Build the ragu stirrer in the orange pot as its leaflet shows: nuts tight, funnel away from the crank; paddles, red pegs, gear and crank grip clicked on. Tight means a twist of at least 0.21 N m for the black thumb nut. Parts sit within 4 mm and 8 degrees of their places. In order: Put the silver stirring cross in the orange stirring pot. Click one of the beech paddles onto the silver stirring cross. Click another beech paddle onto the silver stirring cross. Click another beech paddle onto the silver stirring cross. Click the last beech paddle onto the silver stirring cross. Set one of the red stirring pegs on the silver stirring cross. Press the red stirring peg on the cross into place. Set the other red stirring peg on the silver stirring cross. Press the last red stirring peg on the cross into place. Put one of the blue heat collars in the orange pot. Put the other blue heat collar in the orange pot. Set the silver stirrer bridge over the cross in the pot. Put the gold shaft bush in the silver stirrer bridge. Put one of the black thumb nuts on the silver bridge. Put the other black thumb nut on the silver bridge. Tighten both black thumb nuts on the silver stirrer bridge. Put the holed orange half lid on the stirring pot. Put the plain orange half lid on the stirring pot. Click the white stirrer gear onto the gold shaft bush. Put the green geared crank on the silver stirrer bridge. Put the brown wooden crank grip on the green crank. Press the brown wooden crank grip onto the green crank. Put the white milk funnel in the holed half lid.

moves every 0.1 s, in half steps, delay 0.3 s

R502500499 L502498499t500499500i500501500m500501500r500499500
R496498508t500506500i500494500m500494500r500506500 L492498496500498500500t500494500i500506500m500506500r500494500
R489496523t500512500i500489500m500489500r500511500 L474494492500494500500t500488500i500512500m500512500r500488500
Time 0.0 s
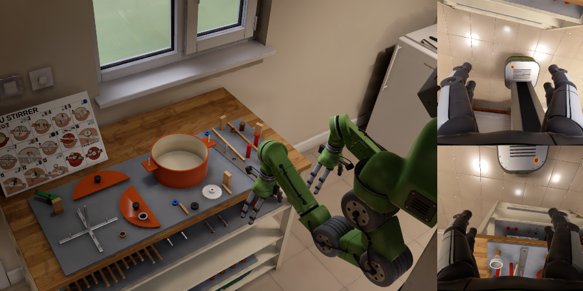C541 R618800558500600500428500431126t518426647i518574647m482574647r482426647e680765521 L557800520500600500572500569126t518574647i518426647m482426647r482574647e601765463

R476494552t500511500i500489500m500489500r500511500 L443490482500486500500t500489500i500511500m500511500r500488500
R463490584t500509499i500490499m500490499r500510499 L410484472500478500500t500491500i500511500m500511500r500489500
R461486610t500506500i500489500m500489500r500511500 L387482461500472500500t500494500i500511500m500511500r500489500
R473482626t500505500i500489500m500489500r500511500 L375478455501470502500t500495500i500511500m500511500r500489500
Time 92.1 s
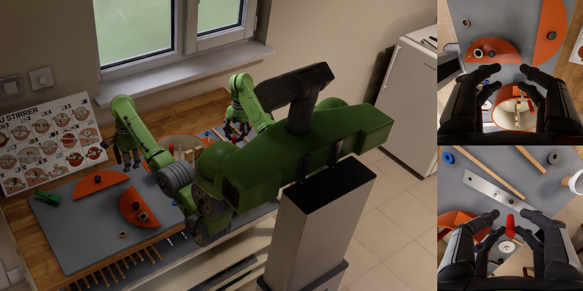C541 R534801617501600501596500474034t518475647i518525647m482515649r482485649e575763555 L436791557499600500443500582031t518523646i518477647m482477647r482523647e484752501

R387478435499438502500
R389492436499440502500
R398502440499444502500
R424518455499458502500
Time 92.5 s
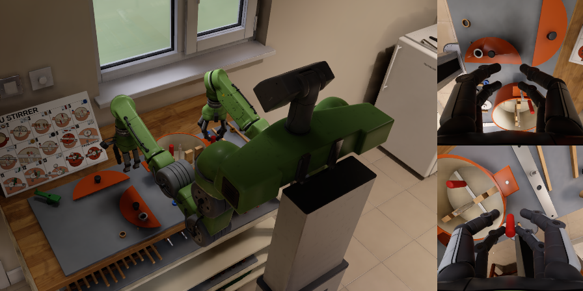C541 R510791603500600500598499519034t518475647i518525647m482515649r482485649e565754553 L436791557499600500443500582031t518523646i518477647m482477647r482523647e484752501

R453536470501472503500
R479564485501486503500
R496586495
R504578501501500503500
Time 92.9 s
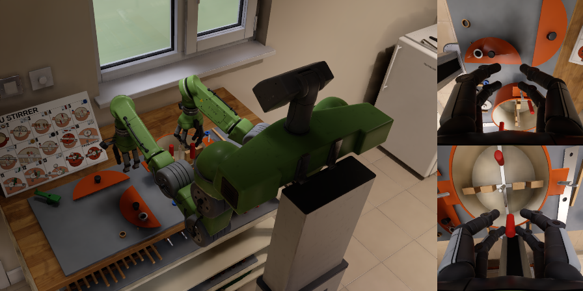C541 R490794592501600500585499553034t518475647i518525647m482515649r482485649e552751551 L435792557499600500443500582031t518523646i518477647m482477647r482523647e484752501

R503552502501500503500
R504526501
hold
hold
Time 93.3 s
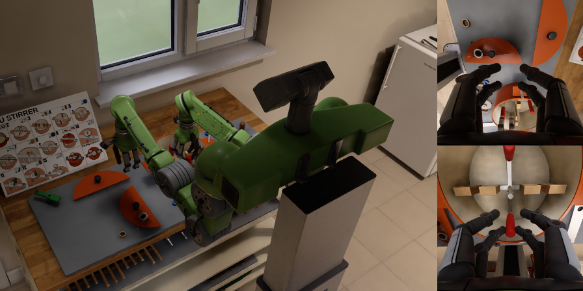C541 R488809591501600500582499557034t518475647i518525647m482515649r482485649e551762550 L436792557499600500443500582031t518523646i518477647m482477647r482523647e484752501

hold
hold
hold
R504500501
hold
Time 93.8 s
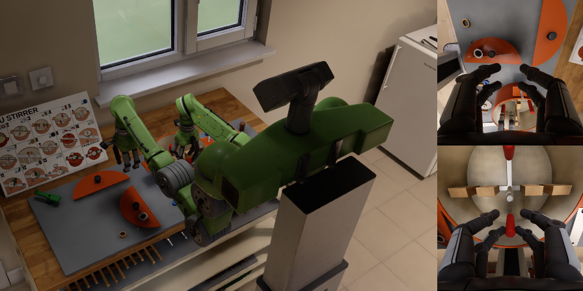C541 R488811591500600500582500557034t518475647i518525647m482515649r482485649e552764550 L436792557499600500443500582031t518523646i518477647m482477647r482523647e484752501

hold
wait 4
R501506498
R501514498
R501520498
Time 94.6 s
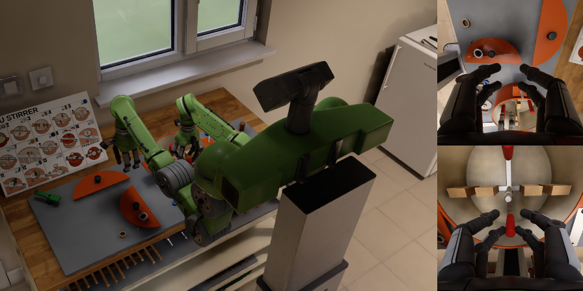C541 R488811591500600500582500557034t518475647i518525647m482515649r482485649e552764550 L436792557499600500443500582031t518523646i518477647m482477647r482523647e484752501

R501520498
R503522499
R503524499
R503524499
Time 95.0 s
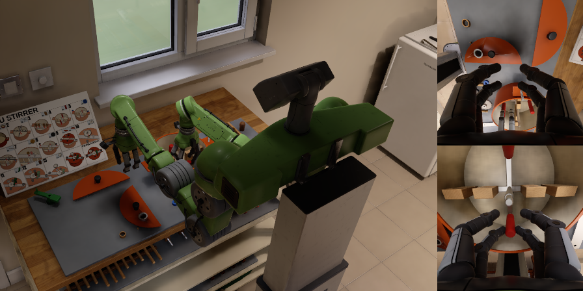C541 R488815591500600500582500557034t518475647i518525647m482515649r482485649e552766550 L436792557499600500443500582031t518523646i518477647m482477647r482523647e484752501

R503520499
R504522498
R503518499
hold
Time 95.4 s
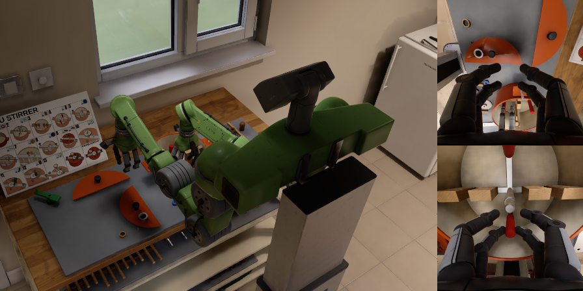C541 R488818591500600500582500557034t518475647i518525647m482515649r482485649e552768550 L436791557499600500443500582031t518523646i518477647m482477647r482523647e484752501

hold
R504502498
hold
hold
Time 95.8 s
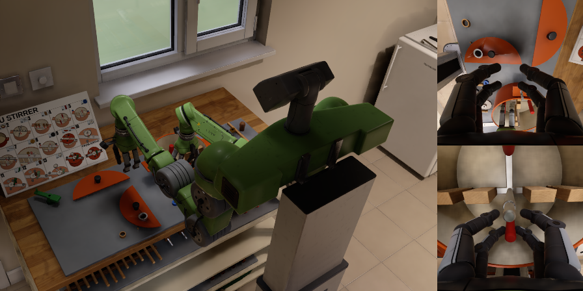C541 R488821591500600500582500557034t518475647i518525647m482515649r482485649e552769550 L436792557499600500443500582031t518523646i518477647m482477647r482523647e484752501

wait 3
Rm500511500r500489500
hold
Rm500511499r500489499
hold
Rm500501499r500499499
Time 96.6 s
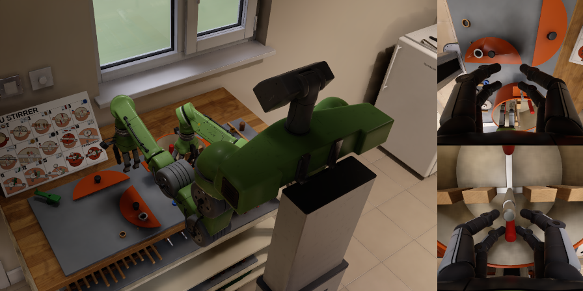C541 R488822591500600500582500557034t518475647i518525647m482519649r482482649e553770549 L436792557499600500443500582031t518523646i518477647m482477647r482523647e484752501

Rm500498499r500501499
Rm500498499r500502499
Rr500501499
Rm500499499
Rm500500499r500500499
hold
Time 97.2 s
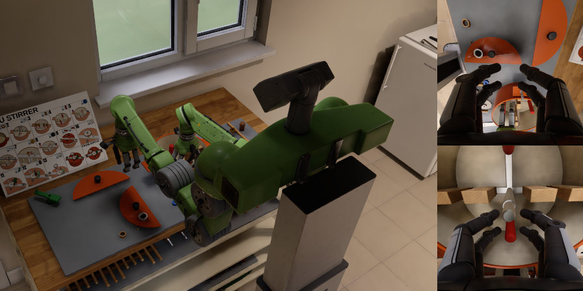C541 R488822591500600500582500557034t518475647i518525647m482524647r482476647e553770549 L436792557499600500443500582031t518523646i518477647m482477647r482523647e484752501

hold
R503480499
R503460499
R503456499
R503464499
R504478501
hold
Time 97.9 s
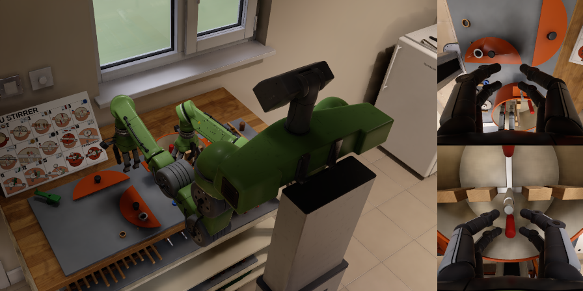C541 R488818591500600500582500557034t518475647i518525647m482525647r482476647e553768549 L436792557499600500443500582031t518523646i518477647m482477647r482523647e484752501

hold
hold
Rm500492500r500509500
Rm500491501r500509501
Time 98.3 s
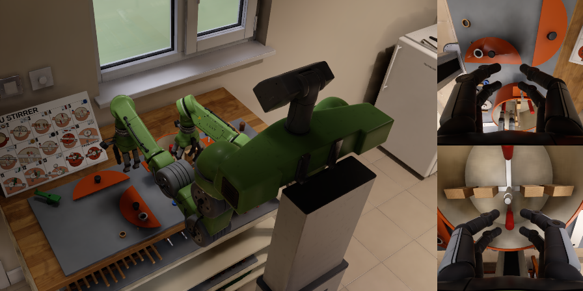C541 R488813591500600500582500557034t518475647i518525647m482525647r482476647e552765550 L436792557499600500443500582031t518523646i518477647m482477647r482523647e484752501

Rm500491501r500510501
Rm500489500r500511500
Rm500491499
hold
hold
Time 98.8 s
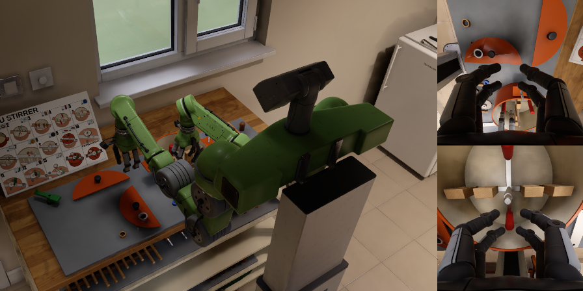C541 R488813591500600500582500557034t518475647i518525647m482517647r482484647e552765550 L436792557499600500443500582031t518523646i518477647m482477647r482523647e484752501

hold
hold
R501502498
R501506498
R503510499
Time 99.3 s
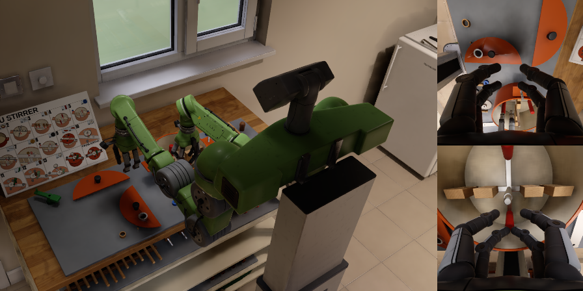C541 R488813591500600500582500557034t518475647i518525647m482508647r482492647e552765550 L436792557499600500443500582031t518523646i518477647m482477647r482523647e484752501

R503514499r500499500
R504516498r500498500
R504518498m500499500r500497501
R504514501m500498500
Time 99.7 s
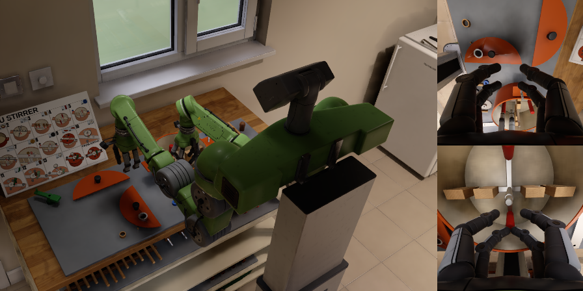C541 R488814591500600500582500557034t518475647i518525647m482509647r482493646e552766550 L436791557499600500443500582031t518523646i518477647m482477647r482523647e484752501

Rm500498501r500497502
Rm500498501r500497503
Rr500498503
R504512498
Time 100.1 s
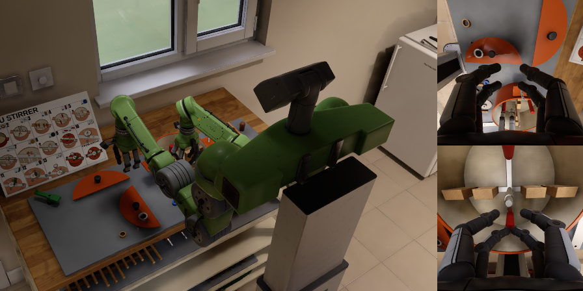C541 R488814591500600500582500557034t518475647i518525647m482508646r482492646e552766550 L436791557499600500443500582031t518523646i518477647m482477647r482523647e484752501

R504502498
R504492498
R503490499m500501499r500500499
Rm500501499
R504496498
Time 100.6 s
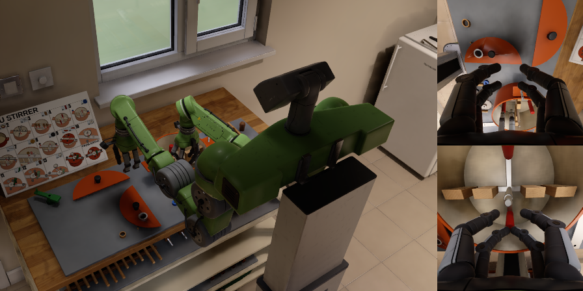C541 R488814591500600500582500557034t518475647i518525647m482507647r482492648e552766550 L436792557499600500443500582031t518523646i518477647m482477647r482523647e484752501

hold
hold
hold
R503482499 Lt500503501i500497500m500497500r500504500
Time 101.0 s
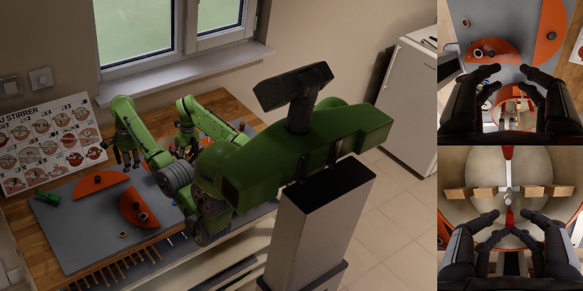C541 R488813591500600500582500557034t518475647i518525647m482508646r482492646e552765550 L436791557499600500443500582031t518523646i518477647m482477647r482523647e484752501

R506462502 L504500498
R518442510 L515506496500504500500
R537432520 L532514495500512500500t500501500e515526493
R568438542 L557532495500522500500e529546486
